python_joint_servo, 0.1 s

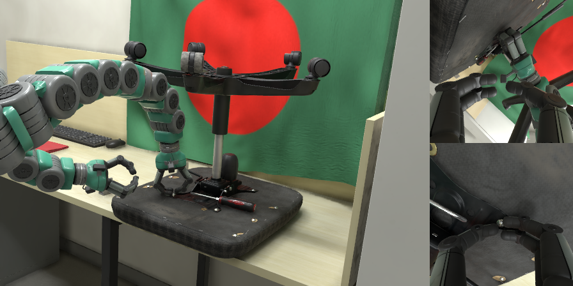R joints 15 22 -7 9 2 23 -126, 817 -319 71, 12 -7 -99, -53 84 -13, 4, tips 0 -13 129, 12 10 130, -12 6 130. L joints -30 16 -12 30 5 -24 -114, 682 -267 157, 75 -65 -13, 57 53 63, 12, tips 0 15 129, 12 -14 130, -12 -14 130. Camera -406 -931 591, 90 36 -25, 39 -92 7
right.servo_j([0.270, 0.376, -0.115, 0.165, 0.033, 0.406, -2.201])
right.gripper.move(0.004)
right.move_thumb(0.000, -0.013, 0.129)
right.move_index(0.012, 0.010, 0.130)
right.move_middle(-0.012, 0.006, 0.130)
left.servo_j([-0.521, 0.276, -0.211, 0.529, 0.088, -0.420, -1.985])
left.gripper.move(0.012)
left.move_thumb(0.000, 0.015, 0.129)
left.move_index(0.012, -0.014, 0.130)
left.move_middle(-0.012, -0.014, 0.130)

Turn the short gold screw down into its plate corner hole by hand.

right.servo_j([0.218, 0.377, -0.073, 0.166, 0.003, 0.406, -1.662])
right.gripper.move(0.000)
right.move_thumb(0.000, -0.010, 0.128)
right.move_index(0.012, 0.007, 0.130)
